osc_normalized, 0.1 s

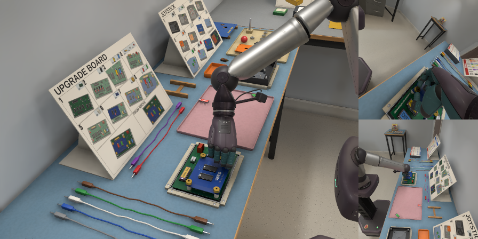R 447 147 32, 0 0 -100, -31 95 0, 6, tips 17 30 106, 18 59 108, 6 44 74, -10 40 66, -21 39 60. Base. Camera 276 859 693, 33 -75 -57, -92 -39 -3

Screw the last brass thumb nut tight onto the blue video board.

[0.000, 0.000, 0.000, 0.000, 0.000, 0.000, 1.00, -0.001, 0.012, -0.007, 0.000, -0.013, -0.013, 0.000, 0.000, -0.006, 0.000, 0.000, -0.006, 0.000, 0.000, -0.006, 0.000, 0.000, 0.000]
